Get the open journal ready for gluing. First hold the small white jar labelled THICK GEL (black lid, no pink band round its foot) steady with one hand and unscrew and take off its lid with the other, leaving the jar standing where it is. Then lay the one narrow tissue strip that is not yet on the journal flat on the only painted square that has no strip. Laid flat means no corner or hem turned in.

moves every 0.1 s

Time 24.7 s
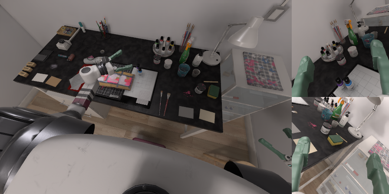C564 R643630271468520593590474536100e613579220 L471614370581509557556512418100e421607279

R500500500500500500479 L500500500500500500478
R498501503498500500500 L500498507501497500500
R494501509495500502500 L499494518503493501500
R489502516490500504500 L497489531506487501500
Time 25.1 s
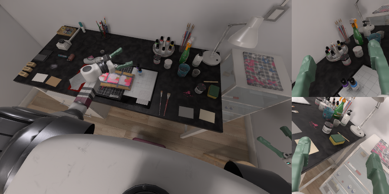C564 R642630273468523592590477537099e613578215 L470613374578508561560514421093e422607281

R484504524485500504500 L496485542508481502500
R477506532480500506500 L494483548507477503500
R472507539476500508500 L492482549506475504500
R471507542475501507500 L491482545505475504500
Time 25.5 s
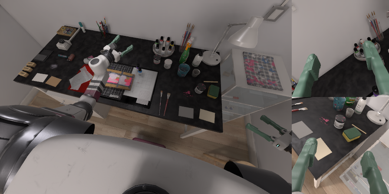C564 R632633287464546581591497542079e613573208 L468605394555503583580525446078e431606289

R471505543476501506500 L490483539504476505500
R473504541481503506500 L491485531502477505500
R475504540488507504500 L491487524501479505500
R476504540496510501500 L491487520500480504500e524494513
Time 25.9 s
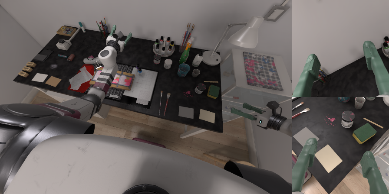C564 R619635305463563568592516536079e610583216 L464599408525502597591533476078e440604296

R475504542505513498500 L492488517498480505500e528494513
R474503544513516496500 L493493515494479503500
R474503545517519495500 L494504512486477494500
R474502545518519495500 L499517507477477487500
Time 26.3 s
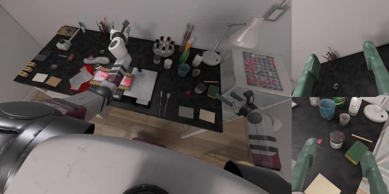C564 R607636328486550586599507513079e592602223 L460597416490517598596529505078e452600303

R477502540516517495500 L515530496469481486500
R480503533513515495500 L530536486465487488500
R486503523510511496500 L539533477466494491500
R491503513506506498500 L542526471469500493500
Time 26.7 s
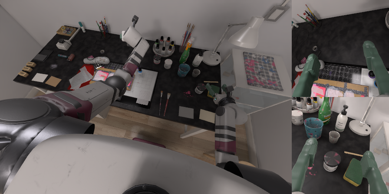C564 R599636340504535594600500495079e570614233 L471610410481559579598518510078e467590309

R496502504502503499500 L543519467471504495500
R499501500 L542514465473506497500
L541510463474508497500
L540506461475510497500
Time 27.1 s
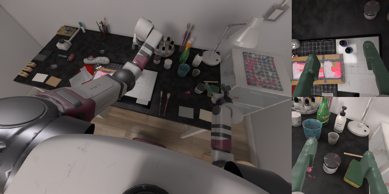C564 R598637342507533594600500493079e567614235 L490617395491586550599513495078e477583312

L538502460476512498500
L535499458477513499500
L533495456477514500500
L529492458479514500500
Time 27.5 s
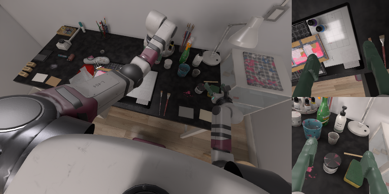C564 R598637342507533594600500493079e567614235 L508616374499599514595505469078e484577312

L522491466483512500500
L514493477488509500500
L505497489
L500500498498501499500
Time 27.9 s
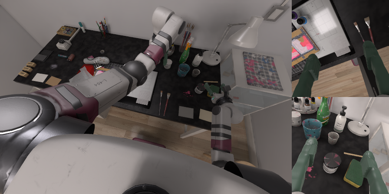C564 R598637342507533594600500493079e566614235 L513614366500600501591501459078e487573312

hold
L499500500500500500500
L500499500
R500501499 L501500500
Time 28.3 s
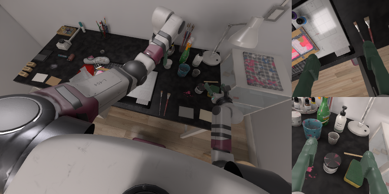C564 R598637342507533594600500493079e567614234 L513614366500600500591500459078e488573312

R500505500e500505499 L500505500e500504500
R500511500e501512500 L499511500e500512500
R500517500e501518500 L500517500e500518500
R500522500e500520500 L500523501e500520500
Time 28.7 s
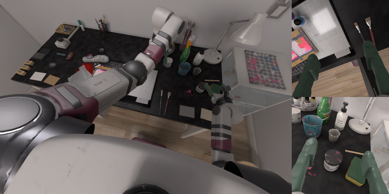C564 R598637341507533594600500493079e567613235 L513614366500600500591500459078e488572312

R500526500e500520500 L500526500e500521499
R500523500e500519500 L500523500e500520500
R500519500e500519500 L500520500e500519500
R500519500e500519500 L500518500e500519500
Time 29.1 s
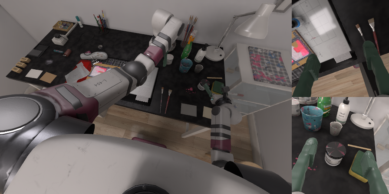C564 R598639342507533594600500493079e566613235 L513616366500600500591500459078e487572312

R500518500e500520500 L500517500e500519500
R500519500e500520500 L500519500e500520500
R500519500e500520499 L500519500e500520500
R500519500e500520499 L500519500e500520500
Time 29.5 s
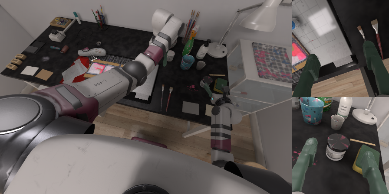C564 R598639342507533594600500493079e567613235 L513616366500600500591500459078e488572312

R500520500e500520499 L500520500e500520500
R500520500e500520500 L499521499e500520500
R500517500e500519499 L499518499e500519500
R499512500e501519499 L500511500e500517501
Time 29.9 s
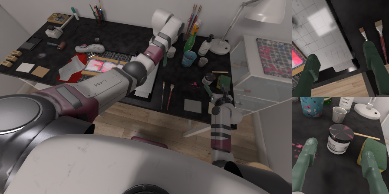C564 R598638342507533594600500493079e567613235 L513615366500600500591500459078e487572312

Re500512499 L500504500
R500501499 L500501500
hold
hold
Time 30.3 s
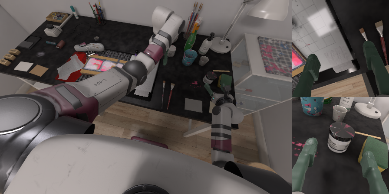C564 R598637341507533594600500493079e567614234 L513614366500600500591500459078e488573312

hold
R500504509
R500507518501500500500
R501511525
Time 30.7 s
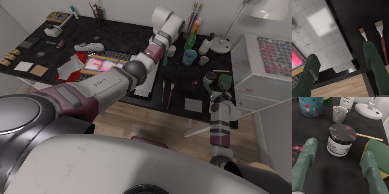C564 R598639347507532594600500493079e567614239 L513614366500600500591500459078e488573312

R501513528500500501500
R501514528
R501514525
R501513521
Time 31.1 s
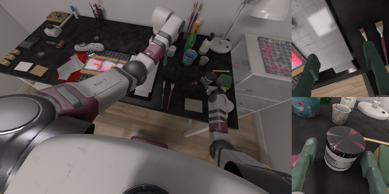C564 R599645359507532595600501493079e569611252 L513614366500600500591500459078e488573312

R502511517
R501506509
hold
hold
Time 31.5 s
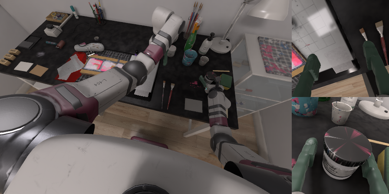C564 R599647362507532594600500493079e570608257 L513614366500600500591500459078e488573312

R500500499
hold
R500501500500500500464
hold
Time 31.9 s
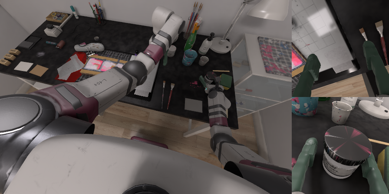C564 R599647362507532594600501493079e570608258 L513614366500600500591500459078e488573312

hold
R500499500
hold
hold
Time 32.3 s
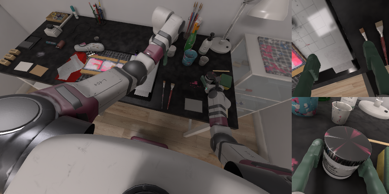C564 R599647362507532594600500493060e570608258 L513614366500600500591500459078e488573312

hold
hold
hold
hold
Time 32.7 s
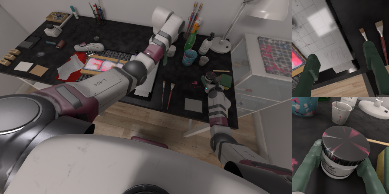C564 R599647362507532594600501493054e570608258 L513614366500600500591500459078e488573312

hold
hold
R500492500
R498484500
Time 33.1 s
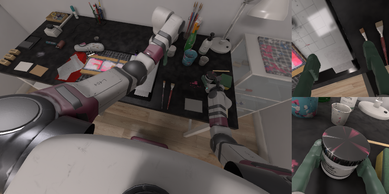C564 R599645362507533594600501493054e569608257 L513614366500600500591500459078e487573312

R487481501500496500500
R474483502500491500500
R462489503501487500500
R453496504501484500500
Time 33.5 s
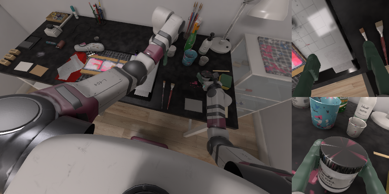C564 R586639363493532594600500507056e567610255 L513614366500600500591500459078e488573312

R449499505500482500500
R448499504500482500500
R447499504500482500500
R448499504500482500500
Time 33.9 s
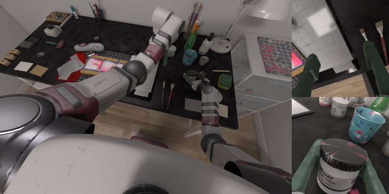C564 R566640365472533590595500530055e561610257 L513614366500600500591500459078e488573312

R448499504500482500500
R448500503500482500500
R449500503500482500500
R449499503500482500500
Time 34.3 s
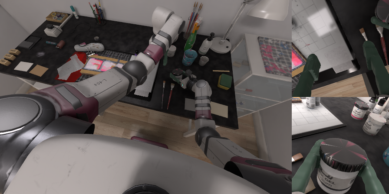C564 R541640366446532578582500557052e556608263 L513614366500600500591500459078e488573312

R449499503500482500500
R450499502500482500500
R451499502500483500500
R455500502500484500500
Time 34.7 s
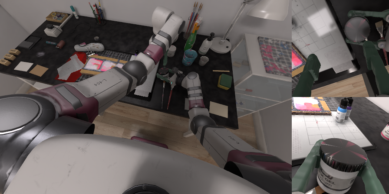C564 R519639367428532561565500576051e551602273 L513614366500600500591500459078e488573312

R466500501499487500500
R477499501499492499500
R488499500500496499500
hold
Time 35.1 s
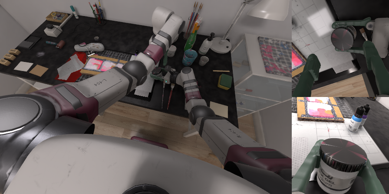C564 R510639368422533553556500583051e549596281 L513614366500600500591500459078e488573312

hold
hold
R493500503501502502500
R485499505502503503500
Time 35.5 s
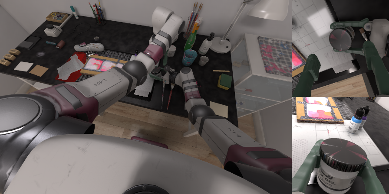C564 R508639368422530555558500582051e548596282 L513614366500600500591500459078e487573312

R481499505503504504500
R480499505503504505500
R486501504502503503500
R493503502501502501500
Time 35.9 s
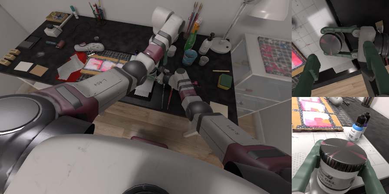C564 R501640370424524560562500579051e546593284 L513614366500600500591500459078e488573312

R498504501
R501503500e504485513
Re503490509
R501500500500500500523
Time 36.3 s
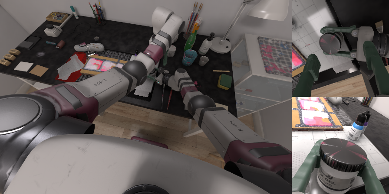C564 R501641370424524560562500578051e546589288 L513614366500600500591500459078e488573312

hold
hold
hold
hold
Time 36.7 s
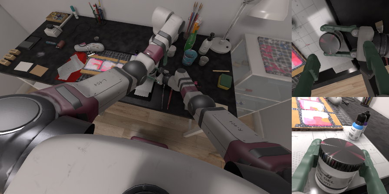C564 R501641371424524560562500578063e546589288 L513614366500600500591500459078e488573312

hold
hold
hold
hold
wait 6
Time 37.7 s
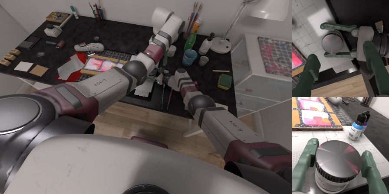C564 R501641371424524560562500578074e546589288 L513614366500600500591500459078e488573312

R501506497498499498500 L497506500500499500500
R503511494496498496500 L493514499
R504513493496498496500e500502498 L490522499500498500500
R504512494497499496467e498510491 L488527499500497500500
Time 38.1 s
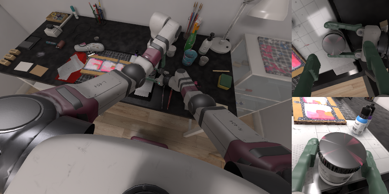C564 R502645369424530558560501580074e546589288 L510620366500600500592500460078e486576311

R502507496e498509492 L488528500500497500500
R500502498499500499500 L490527499500498500500
R500500500 L494525499
R500500500 L497521500500499500500
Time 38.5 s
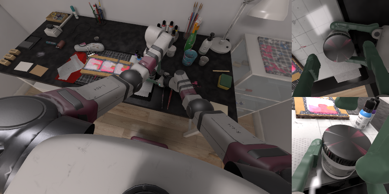C564 R503647367424533557560501580059e546591286 L506632366500600500593500463078e483581309

L499518500
L500515500
L500508499
L500502500
